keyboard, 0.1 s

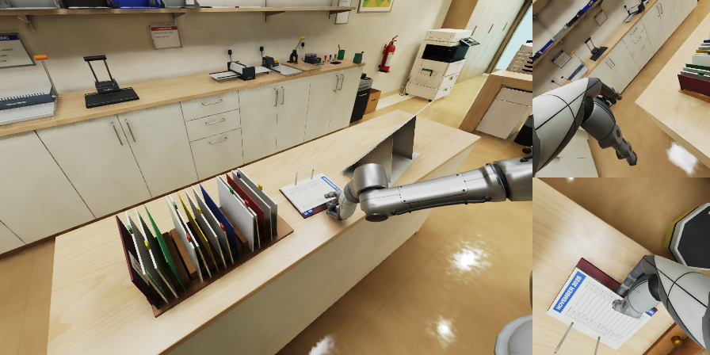R 224 554 576, -43 46 78, 22 89 -40, 4, tips 16 37 134, 17 67 135, 7 47 75, -11 44 69. L -574 209 158, 0 100 0, 25 0 -97, 104, tips 9 10 133, 25 -112 135, 6 -113 135, -11 -113 131. Base. Head -14 38. Camera 587, 0 62 79, 100 0 0

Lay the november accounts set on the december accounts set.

R> d3 r2 s6 x1 index 0 -2 0
